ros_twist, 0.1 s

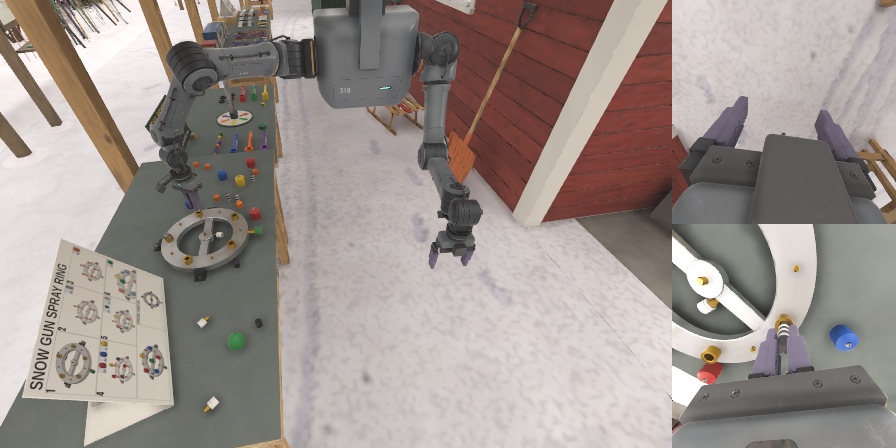R 202 -657 87, 0 0 -100, -46 -89 0, 15. L 542 206 48, 0 0 -100, 0 -100 0, 94. Base. Camera 1157 -175 832, -73 4 -69, 8 100 -3

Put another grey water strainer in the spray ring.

right_twist: {linear: {x: 0.004, y: -0.006, z: -0.011}, angular: {x: 0.00, y: 0.00, z: 0.00}}
right_gripper: {position: 0.013}
left_twist: {linear: {x: 0.000, y: 0.000, z: 0.000}, angular: {x: 0.00, y: 0.00, z: 0.00}}
left_gripper: {position: 0.094}
cmd_vel: {linear: {x: 0.000, y: 0.000}, angular: {z: 0.00}}
